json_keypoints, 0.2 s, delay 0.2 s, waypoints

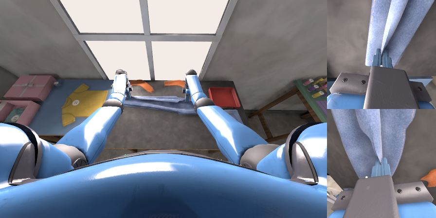R 590 -195 40, -35 0 -94, 94 -1 -35, 4. L 624 291 40, -18 -1 -98, -98 0 18, 5. Base. Head 0 62. Camera 97 0 815, 47 0 -88, 0 -100 0
{"right": {"points": [631.7, -194.9, 152.7, 579.2, -195.4, 44.2, 601.3, -195.5, 36.0]}, "left": {"points": [645.5, 292.0, 158.0, 611.9, 290.7, 42.2, 636.8, 290.7, 37.7]}, "base": [0.0, 0.0, 0.000], "head": [-0.001, 1.082]}

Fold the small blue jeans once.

{"right": {"points": [629.1, -194.8, 154.2, 577.5, -195.5, 45.1, 602.1, -195.7, 36.6]}, "left": {"points": [643.3, 292.0, 159.3, 610.4, 291.0, 43.1, 636.8, 291.0, 38.7]}, "base": [-0.3, 0.1, 0.000]}
